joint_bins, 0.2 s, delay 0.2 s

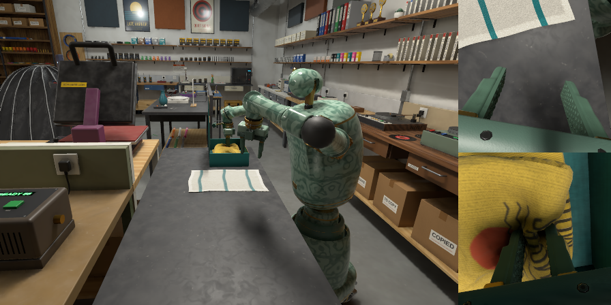R joints 124 79 -111 111 125 -105 65, 460 -419 856, -1 -1 -100, 0 -100 1, 24. L joints 136 53 -96 120 -92 104 -85, 428 176 1012, -1 -20 -98, -86 50 -9, 63. Torso joints 190. Base. Camera 631 1161 1349, -11 -94 -32, -99 11 2

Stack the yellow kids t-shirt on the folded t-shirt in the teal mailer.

129 129 129 125 130 125 125 104 128 128 128 128 128 128 128 146 128 128 128 128
